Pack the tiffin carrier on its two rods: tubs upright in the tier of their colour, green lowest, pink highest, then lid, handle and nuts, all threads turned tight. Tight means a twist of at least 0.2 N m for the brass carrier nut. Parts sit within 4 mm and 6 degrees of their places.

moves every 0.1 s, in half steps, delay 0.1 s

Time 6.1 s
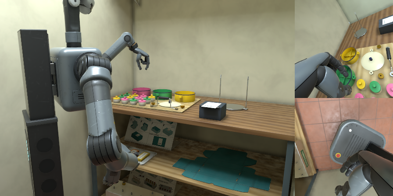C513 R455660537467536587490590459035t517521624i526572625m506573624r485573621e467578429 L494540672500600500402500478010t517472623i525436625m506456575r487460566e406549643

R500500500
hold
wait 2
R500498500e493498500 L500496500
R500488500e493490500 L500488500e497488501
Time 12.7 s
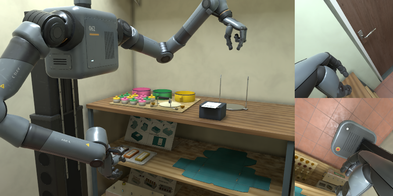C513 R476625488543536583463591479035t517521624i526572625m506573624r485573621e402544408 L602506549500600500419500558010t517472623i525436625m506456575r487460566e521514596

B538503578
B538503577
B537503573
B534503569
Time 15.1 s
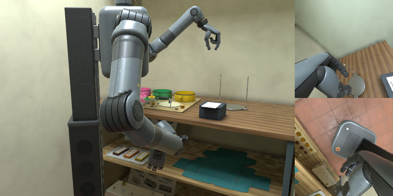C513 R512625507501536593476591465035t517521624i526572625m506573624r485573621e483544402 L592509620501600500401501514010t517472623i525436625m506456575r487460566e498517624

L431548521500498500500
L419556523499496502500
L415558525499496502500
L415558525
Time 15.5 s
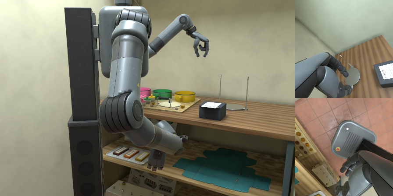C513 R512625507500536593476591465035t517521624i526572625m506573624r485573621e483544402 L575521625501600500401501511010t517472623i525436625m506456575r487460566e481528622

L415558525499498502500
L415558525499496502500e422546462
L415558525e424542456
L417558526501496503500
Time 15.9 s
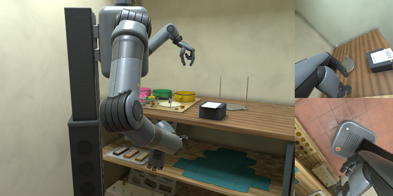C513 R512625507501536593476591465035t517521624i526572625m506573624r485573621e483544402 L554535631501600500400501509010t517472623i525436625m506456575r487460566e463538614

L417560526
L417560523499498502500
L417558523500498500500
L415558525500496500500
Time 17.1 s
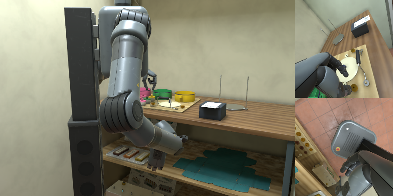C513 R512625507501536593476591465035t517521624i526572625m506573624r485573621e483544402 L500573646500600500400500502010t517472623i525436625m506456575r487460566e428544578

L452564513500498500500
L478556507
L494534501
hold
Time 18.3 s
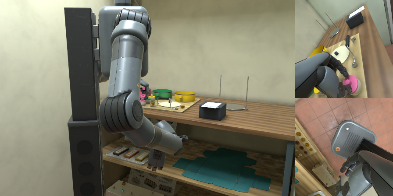C513 R512625507501536593476591465035t517521624i526572625m506573624r485573621e483544402 L492585647500600500400500501010t517472623i525436625m506456575r487460566e427544573

hold
L502508501t500495500i500506500
L502514501
L499508502500498500500i499506500
Lt499496500i499506500
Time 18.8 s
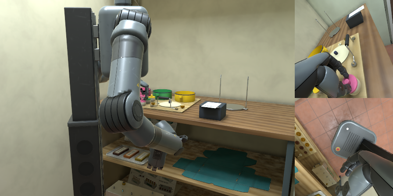C513 R512625507501536593476591465035t517521624i526572625m506573624r485573621e483544402 L492587647500600500400500501004t517469624i525441625m506456575r487460566e427545573

Lt500501500
L500496500t500497499i499505498m500500499
L500472500t501492497i499508496m500500497r500499498
L499444504t501488496i499509495r500500497
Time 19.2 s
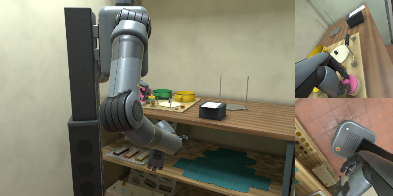C513 R512625507501536593476591465035t517521624i526572625m506573624r485573621e483544402 L492586647500600500400500500003t517469624i524444625m506456575r487460566e426544573

L500424514500496500500t502489497i499509496m500500497r500500497
L499420533500494500500m500500497r500500497
L499448565500490500500i499510497m500500497r500500497
L501482595500486500500m500500497r500500497
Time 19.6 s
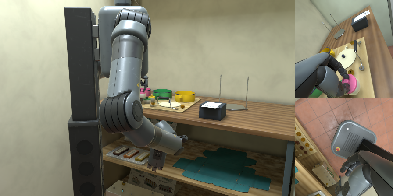C513 R512625507501536593476591465035t517521624i526572625m506573624r485573621e483544402 L491570653500600501400500497000t516467623i524444624m506456570r487460562e426541582

L501500609499486502500
L501502612500486500500i499510496m500500497r500499497
L501502609502486501500
L500500607502484501500t503490498m500500497r500499498
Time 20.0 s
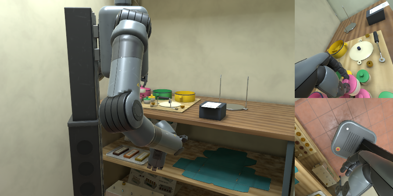C513 R512625507501536593476591465035t517521624i526572625m506573624r485573621e483544402 L492569677500600499401500486001t516467623i524444625m506456567r487459559e434537599

L500500607502484501500
L500502607503486499500t504490497m500499498r500499499
L498502603504486501500
L499502591503488502500
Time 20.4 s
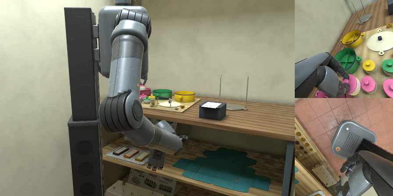C513 R512625507501536593476591465035t517521624i526572625m506573624r485573621e483544402 L492569700501600499403500475001t516467623i524444625m506455564r487458557e446529614

L499500565502490501500
L499500540
L499500519503498502500
L499500504
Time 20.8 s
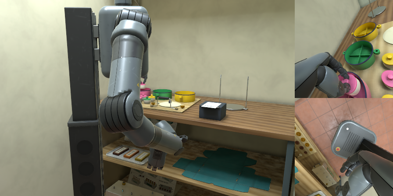C513 R512625507501536593476591465035t517521624i526572625m506573624r485573621e483544402 L492569713500600499405500470001t516467623i524444625m506455564r487458557e454523622

hold
hold
L504522498
L508546496
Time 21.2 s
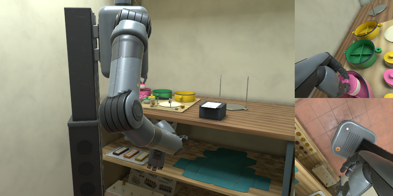C513 R512625507501536593476591465035t517521624i526572625m506573624r485573621e483544402 L491570713500600500405500470001t516467623i524444625m506455564r487458557e454524621

L505560496
L501558498
L500544500
L500528500
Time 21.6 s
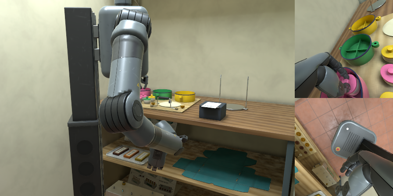C513 R512625507501536593476591465035t517521624i526572625m506573624r485573621e483544402 L492582712500600500405500470001t516467623i524444625m506455564r487458557e457526621

hold
L500502500
L498500499
hold
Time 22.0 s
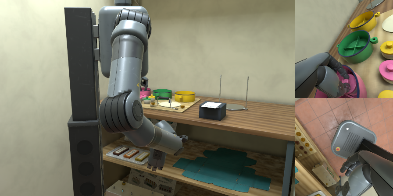C513 R512625507501536593476591465035t517521624i526572625m506573624r485573621e483544402 L492585712500600500405500470001t516467623i524444625m506455564r487458557e458526621

Lt503492498i500508497
L500498500t501497499i500503499
Lt500501500i500499500
Lt500501500i500499500
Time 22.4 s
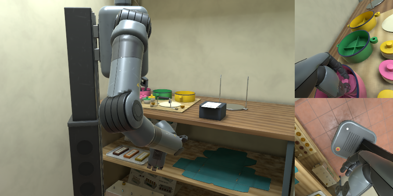C513 R512625507501536593476591465035t517521624i526572625m506573624r485573621e483544402 L492585712500600500405500470002t516468623i524443625m506455564r487458557e458526621

Lt500502500i500498500
Lt500502500i500498500
Lt500505500i500494500m500500502r500501501
Lt500503500m500501505r500501505
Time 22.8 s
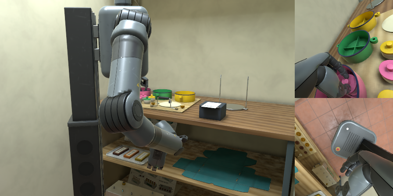C513 R512625507501536593476591465035t517521624i526572625m506573624r485573621e483544402 L492585712500600500405500470006t516470623i525440625m506455564r487458557e458526621

Lt500501500m500502507r500501505
Lm500501507r500501506
L500496500m500500505r500501505
L500478500m500500503
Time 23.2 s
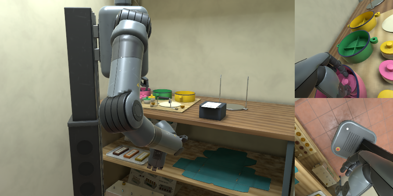C513 R512625507501536593476591465035t517521624i526572625m506573624r485573621e483544402 L492585712500600500405500470009t516472623i525436625m506457572r487460563e458526621

L500460493500498500500m500500502r500500502
L501456470500494500500r500500501
L500466442498488499500
L499480422498484499500
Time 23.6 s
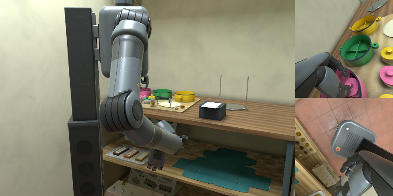C513 R512625507501536593476591465035t517521624i526572625m506573624r485573621e483544402 L493577708499600500406499466009t516472623i525436625m506456575r487460566e448531614

L501496413500482500500
L503512413500482500500
L502522422498484499500
L502532451499490497500
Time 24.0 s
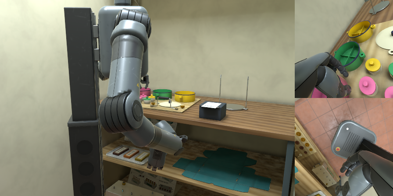C513 R512625507501536593476591465035t517521624i526572625m506573624r485573621e483544402 L493577690499600501411500454009t516472623i525436625m506456575r487460566e437541597

L501538477498494499500
L502528494
hold
hold
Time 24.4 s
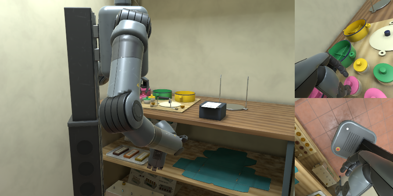C513 R512625507501536593476591465035t517521624i526572625m506573624r485573621e483544402 L493583685500600500413500450009t516472623i525436625m506456575r487460566e437543593

hold
hold
hold
L499512502t500496501i499506500
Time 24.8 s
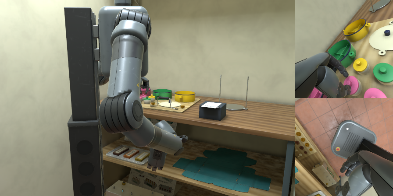C513 R512625507501536593476591465035t517521624i526572625m506573624r485573621e483544402 L493583685500600500413500450009t516472623i525436625m506456575r487460566e437543593

L497522501
L498516499t500495500i499507499
Lt500494500i499507500
L500498500i500504500
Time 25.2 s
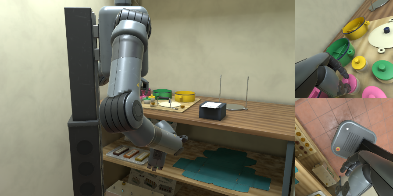C513 R512625507501536593476591465035t517521624i526572625m506573624r485573621e483544402 L493586685500600500413500451002t516468624i524442626m506456575r487460566e438544593

L500494500t501495498i500504498
L499476502t502491497i500508496m500500497r500499498
L499452502t502489496i499511495r500500497
L498430506500496500500m500500497
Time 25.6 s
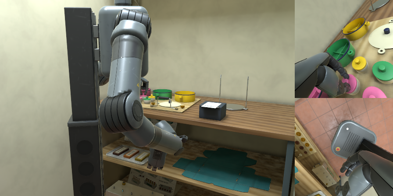C513 R512625507501536593476591465035t517521624i526572625m506573624r485573621e483544402 L493582685500600500413500450000t516466624i524443625m506456573r487459565e437543594

L497422519500490500500t502489497i499511496m500500497r500500497
L494444549500484500500m500500497r500500497
L489474580500476500500m500500497r500500497
L489494594500472500500
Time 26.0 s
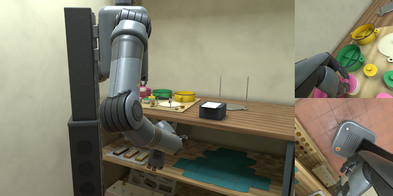C513 R512625507501536593476591465035t517521624i526572625m506573624r485573621e483544402 L491569692500600500418500442000t515466623i524443625m506456569r487460561e439538602

L487500598500472500500m500500497r500500497
L487500595502472501500
L488498593502472501500
L488498589502474501500t503490497m500500497r500499499
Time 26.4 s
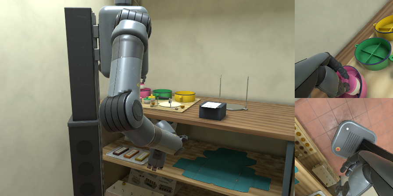C513 R512625507501536593476591465035t517521624i526572625m506573624r485573621e483544402 L488569716501600499434500425000t515466623i524443625m506456566r487460558e449531614

L488500581503478502500
L490500561503482502500
L495498540503488502500m500499499r500499499
L498500518502494501500
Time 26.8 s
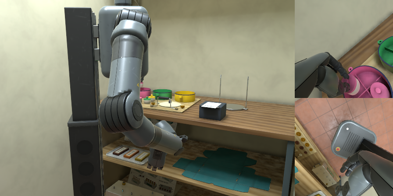C513 R512625507501536593476591465035t517521624i526572625m506573624r485573621e483544402 L486569730500600499445500417000t515466623i524443625m506456563r487459557e459523623

hold
hold
hold
L500522500
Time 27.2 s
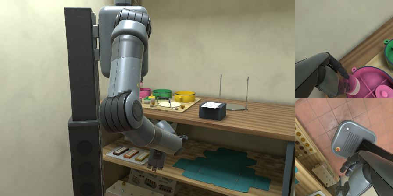C513 R512625507501536593476591465035t517521624i526572625m506573624r485573621e483544402 L486569730500600500446500416000t515466623i524443625m506455563r487458557e459522623

L500546500
L500560500
L500560500
L500548500
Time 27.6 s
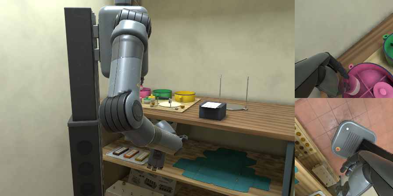C513 R512625507501536593476591465035t517521624i526572625m506573624r485573621e483544402 L486579731500600499446500416000t515466623i524443625m506455563r487458557e463523624

L500530500503500499500
L500514500
hold
hold
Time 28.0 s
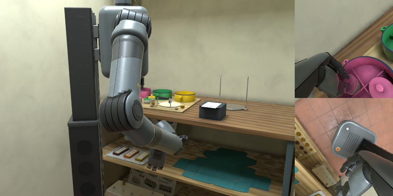C513 R512625507501536593476591465035t517521624i526572625m506573624r485573621e483544402 L486585731501600501446501416000t515466623i524443625m506455563r487458557e465524624

Lt504490497r500499500
Lt503492498i499509497
Lt501497499i500503499r500500499
Lt499500500i500499500r500501500
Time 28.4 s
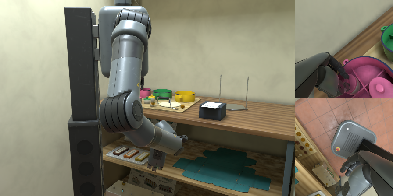C513 R512625507501536593476591465035t517521624i526572625m506573624r485573621e483544402 L486585731500600501446501416000t516466623i524443625m506455563r486457557e465524624

Lt499501500i500499500
Lt500502500i500498500
Lt500503500i500498500
Lt501505500i501494500m500500502r500500502
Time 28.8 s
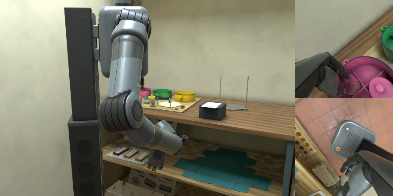C513 R512625507501536593476591465035t517521624i526572625m506573624r485573621e483544402 L486585731500600501446501416004t515468624i525441625m506455563r487458557e465524624

Lt501504500m500500506r500501505
Lt501502500m500502507r500501505
Li500499500m500501507r500501506
L500494500m500500506r500501505
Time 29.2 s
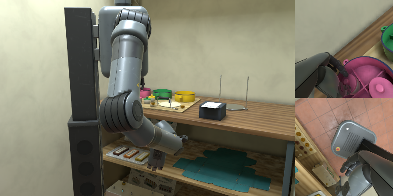C513 R512625507501536593476591465035t517521624i526572625m506573624r485573621e483544402 L486585731500600501446501416010t516472624i525435625m506457570r487459562e465524624

L501470496r500500504
L502452489497498501500
L500458464497492501500m500500501r500500501e459542465
L498474438498484499500
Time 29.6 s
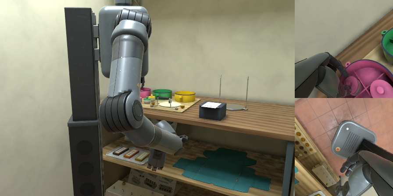C513 R512625507501536593476591465035t517521624i526572625m506573624r485573621e483544402 L487578729500600500447500415010t516472624i525435625m506456574r487460566e459528620

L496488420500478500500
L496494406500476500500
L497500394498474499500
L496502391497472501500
